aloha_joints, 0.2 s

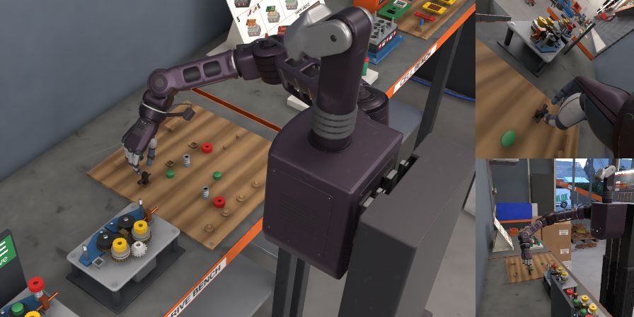R joints 79 32 -102 67 126 -53 -73, 544 -88 948, 0 0 -100, 1 100 0, 12, tips 12 22 104, 12 57 106, 5 37 62, -8 34 55, -18 32 50. Torso joints 766. Base. Camera -275 717 1990, 42 -61 -67, -81 -59 3
[1.376, 0.564, -1.778, 1.164, 2.198, -0.917, -1.273, 0.15, 0.012, 0.022, 0.104, 0.012, 0.057, 0.106, 0.005, 0.037, 0.062, -0.008, 0.034, 0.055, -0.018, 0.032, 0.050, 0.766, 0.000, 0.000, 0.000]

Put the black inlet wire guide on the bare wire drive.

[1.336, 0.542, -1.763, 1.112, 2.199, -0.922, -1.317, 0.14, 0.012, 0.022, 0.104, 0.013, 0.056, 0.106, 0.005, 0.037, 0.062, -0.008, 0.034, 0.055, -0.017, 0.032, 0.050, 0.766, 0.000, 0.000, 0.000]
